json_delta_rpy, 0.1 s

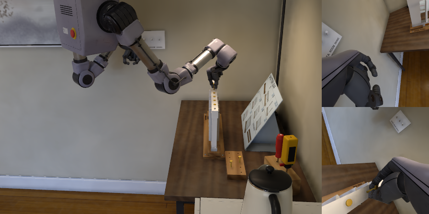R 572 -193 258, 20 6 -98, 12 99 9, 0, tips 15 38 125, 21 54 127, 5 44 65, -12 42 58, -28 40 52. L 370 286 306, -12 5 -99, -99 0 12, 9, tips 15 -29 108, 22 -63 109, 5 -43 74, -11 -40 66, -27 -37 60. Base. Camera -661 -1457 853, 54 76 -37, 81 -59 -3

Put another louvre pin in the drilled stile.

{"right": {"thumb": {"thumb_x": -0.3, "thumb_y": -1.3, "thumb_z": 0.3}, "index": {"index_x": 0.1, "index_y": 1.0, "index_z": 0.3}}}
